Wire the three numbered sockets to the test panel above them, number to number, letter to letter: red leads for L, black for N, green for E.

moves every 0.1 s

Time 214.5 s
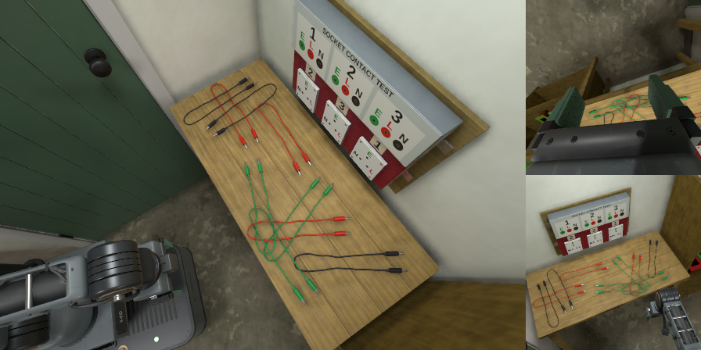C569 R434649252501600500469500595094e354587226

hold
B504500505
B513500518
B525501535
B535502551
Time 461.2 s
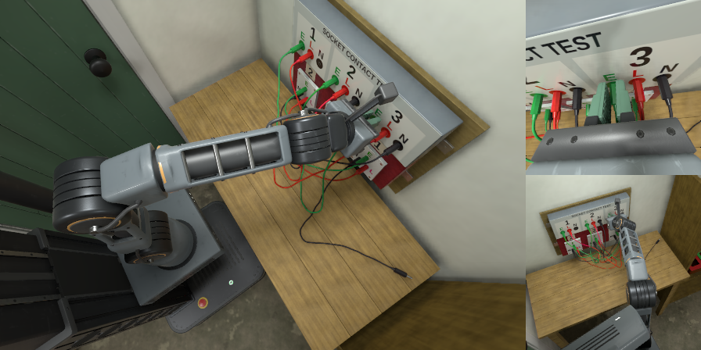C569 R545617324573551546553501416011e428588278

R513499508
R515499509
R503501501500500499500
hold
hold
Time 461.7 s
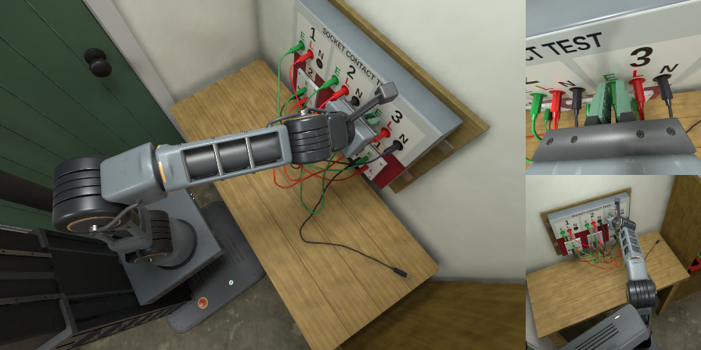C569 R545617324573551546554500416011e428587278

hold
hold
hold
R501501500500500500500
hold
hold
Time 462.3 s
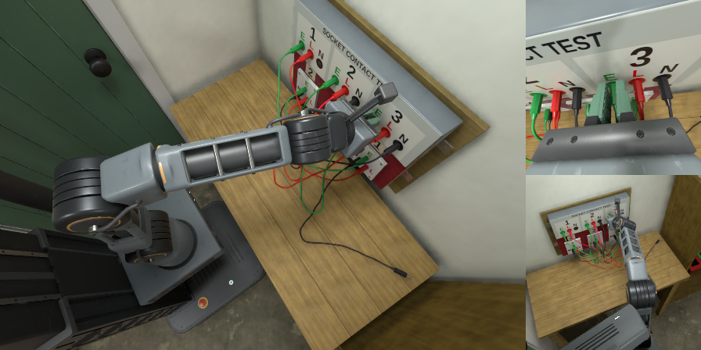C569 R545617324573551547554500416011e428587278

hold
R500500500
hold
hold
hold
R500500500500500500510
R500500500500500500507
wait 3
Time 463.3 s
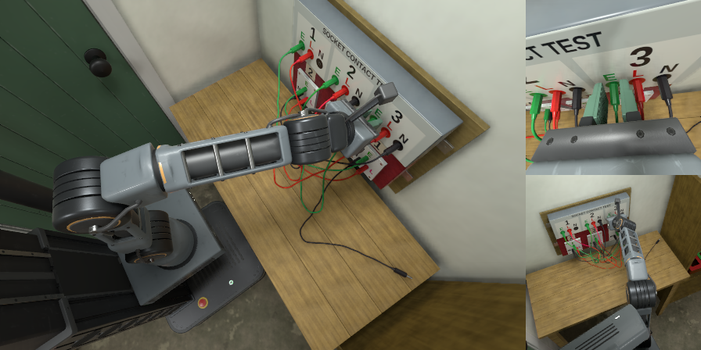C569 R545617324573551547554500416019e428587278

hold
hold
hold
R494494495501500499500
R487489488501501499500
R483490474501504499500
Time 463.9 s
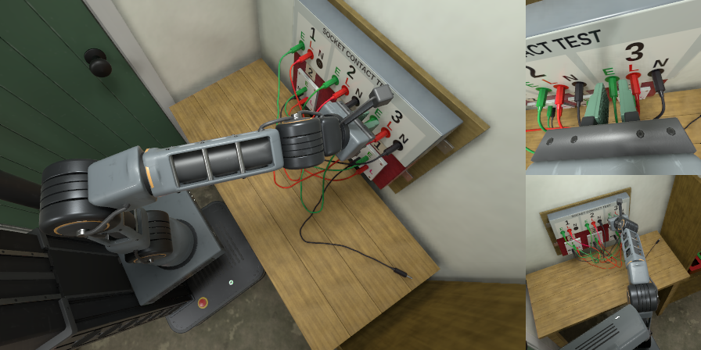C569 R542614320574549546553501415018e424587277

R485497460500507499500
R492506447501510499500
R500514440501514499500
R509524442501517499500
R515532446501518499500
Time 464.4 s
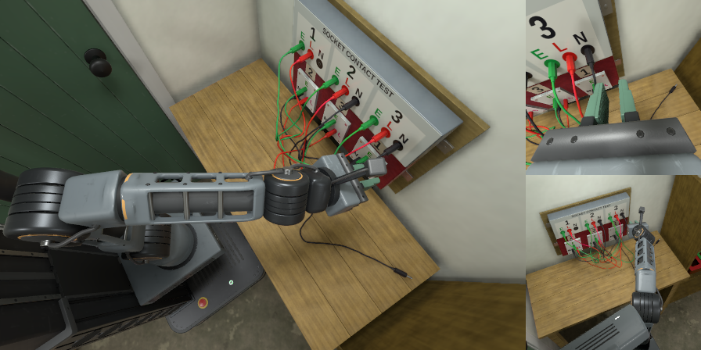C569 R542621291584547528531502405018e416586273

R521539449501520499500
R525543454500521499500
R528546460500521500500
R530548463500521501500
R531549465499522501500
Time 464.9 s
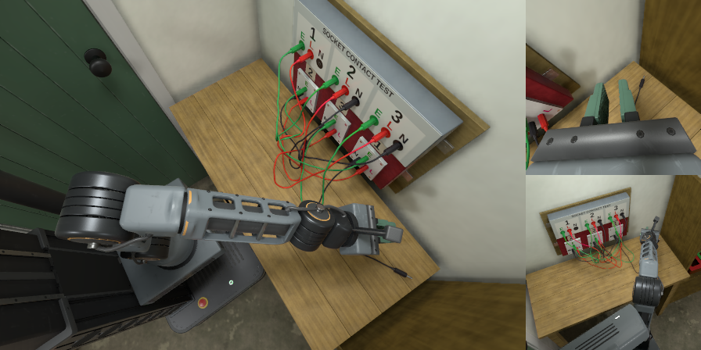C569 R557644268589546495493503400018e432588273

R530549467499522502500
R530550469499521503500
R530550471500520502500
R527547477500518502500
R523542482499514502500
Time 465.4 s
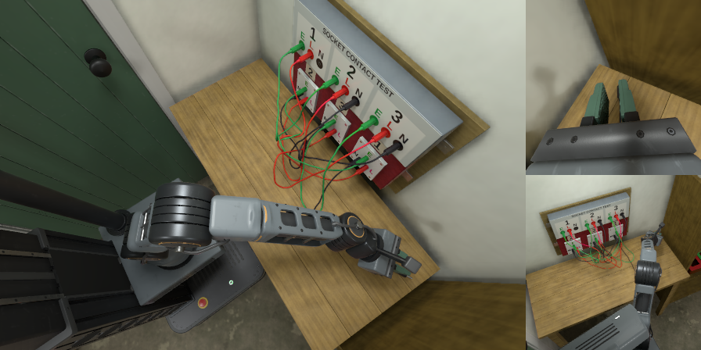C569 R573670253579550464458501409018e458601273

R516535489499509501500
R510527494
R505515498
R502506500
hold
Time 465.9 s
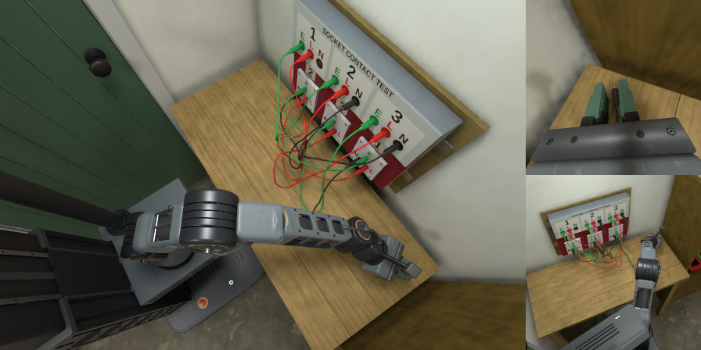C569 R576680251577550460453500412018e467609272

hold
R500500500
hold
R502504500500501500503
R505512499
R506518499500501500500
R504519499
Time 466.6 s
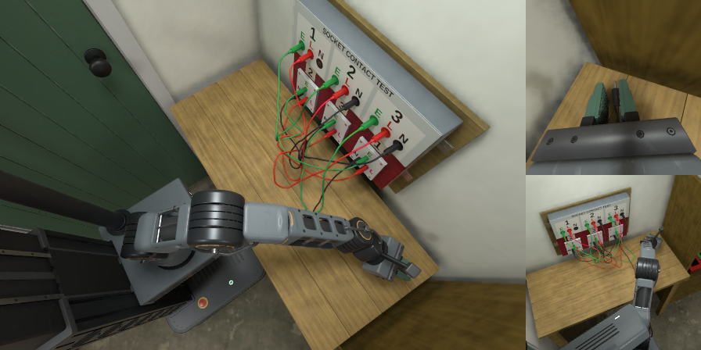C569 R578684251576550459452500412020e470612272

R501517500500501500500
R500513500
R500508501
hold
hold
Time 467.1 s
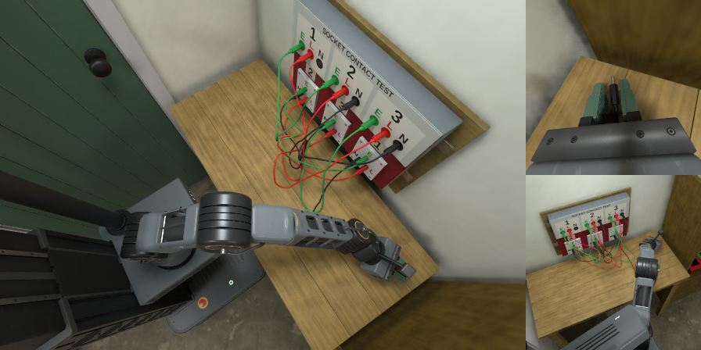C569 R578690251576549458451500413021e472615273

R500503500501500501478
hold
hold
hold
R501503503500499500500
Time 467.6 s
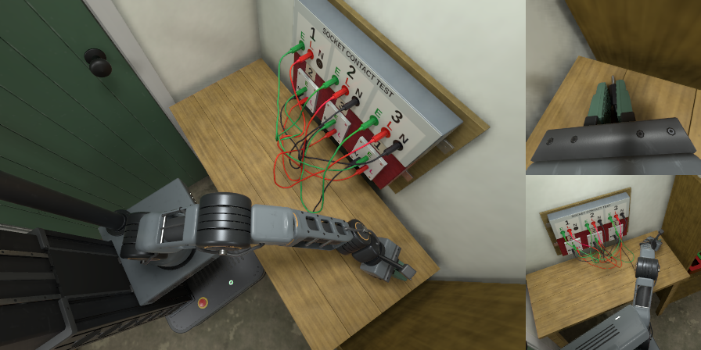C569 R578690250575550458451500413012e472615272

R501503502
hold
hold
R500491502
R498479503
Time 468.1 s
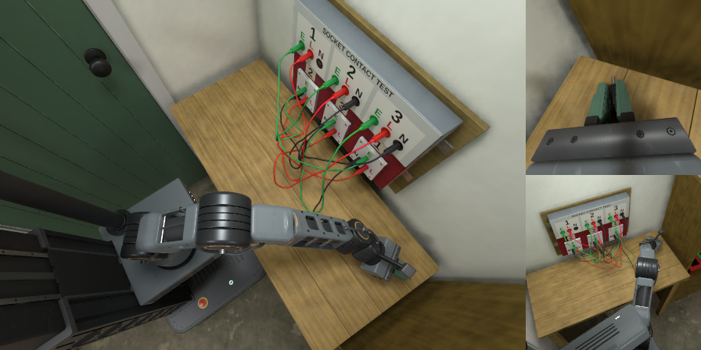C569 R578688251576550458452500412011e472614273

R490464506501497500500
R482456511500495501500
R476451516500494501500
R472449520500493500500
R469448522500492499500
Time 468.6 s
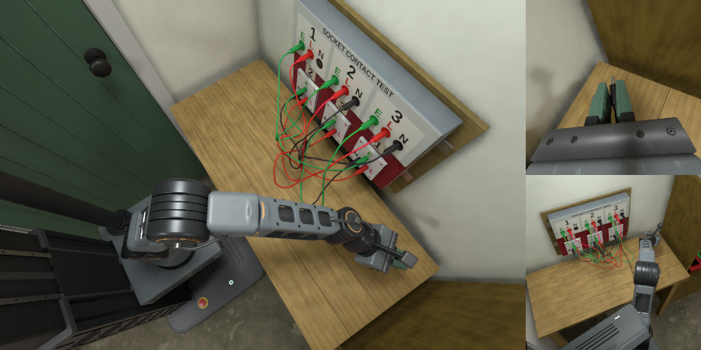C569 R568665258579550465460500408011e454598274

R467449523500492499500
R466451525500491499500
R465452527499491498500
R465454530499490497500
R466456531499490497500
